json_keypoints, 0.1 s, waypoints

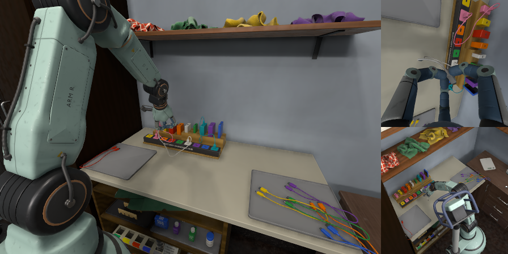R 538 51 209, 45 14 -88, 85 -38 37, 6, tips 0 -4 132, 17 9 133, -8 5 133. Base. Camera -144 -360 551, 85 35 -40, 38 -93 0
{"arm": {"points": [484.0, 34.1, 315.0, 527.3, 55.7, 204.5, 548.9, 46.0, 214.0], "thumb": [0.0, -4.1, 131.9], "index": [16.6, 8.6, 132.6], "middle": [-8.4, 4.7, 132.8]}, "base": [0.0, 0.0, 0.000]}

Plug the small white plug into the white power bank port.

{"arm": {"points": [491.8, -8.5, 330.2, 551.4, 6.9, 226.7, 564.0, -6.9, 233.9], "thumb": [0.0, 1.4, 128.1], "index": [6.2, 4.4, 126.7], "middle": [1.0, -0.4, 125.9]}, "base": [0.0, -0.2, 0.000]}
